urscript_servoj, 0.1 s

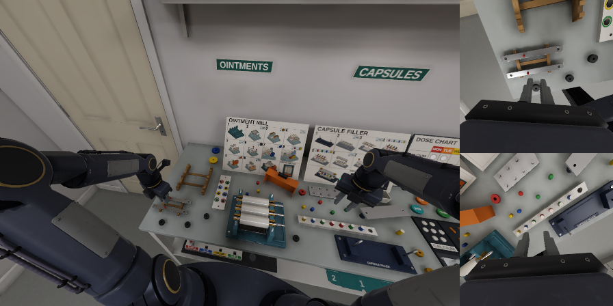R joints -2 14 -17 103 -18 61 24, 410 -339 174, 0 0 -100, -50 -87 0, 30. L joints 35 12 13 118 -26 48 -21, 344 352 100, -1 -5 -100, -28 -96 5, 15. Torso joints 590. Base. Camera 53 15 708, 71 13 -69, 18 -98 0
servoj([-0.0401, 0.2357, -0.2986, 1.7899, -0.3126, 1.0608, 0.4182]) # right
rq_move(186) # right
servoj([0.6192, 0.2115, 0.2351, 2.0508, -0.4519, 0.8306, -0.3725]) # left
rq_move(220) # left
set_torso([0.590])
set_base([0.000, 0.000, 0.0000])

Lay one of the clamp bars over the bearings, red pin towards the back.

servoj([0.5999, 0.2674, 0.1593, 2.0509, -0.5300, 0.7401, -0.1157]) # left
